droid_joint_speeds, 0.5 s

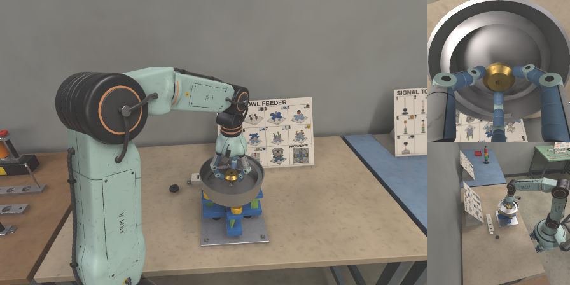R joints 38 2 104 8 66 -87, 327 -243 207, 1 0 -100, 70 71 0, 47, tips 0 -31 146, 28 16 146, -27 15 146. Torso joints 160. Base. Camera -281 -195 718, 84 0 -54, -3 -100 -5

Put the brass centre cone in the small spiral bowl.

[-0.02, 0.04, 0.09, 0.01, -0.13, 0.00, 0.77, 0.000, 0.000, 0.000, 0.000, 0.000, 0.000, 0.000, 0.000, 0.000, 0.000, 0.000, 0.000, 0.000]
